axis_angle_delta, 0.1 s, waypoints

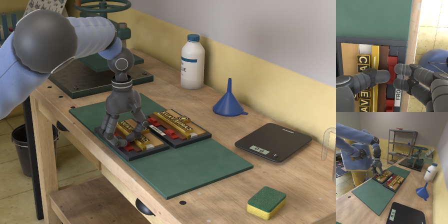R 446 -576 919, 1 -2 -100, -86 50 -2, 6, tips 0 -15 159, 15 14 160, -15 13 160. Base. Camera -680 -1281 1626, 81 41 -42, 45 -89 1

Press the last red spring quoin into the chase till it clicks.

position: -0.1 0.1 -0.8; rotation: -0.44 -0.90 0.00 2.8; gripper: 0.0; thumb: 0.0 1.4 -0.9; index: 0.0 -1.1 -0.6; middle: 0.0 -1.2 -0.7
base: 0.0 0.0 0.0
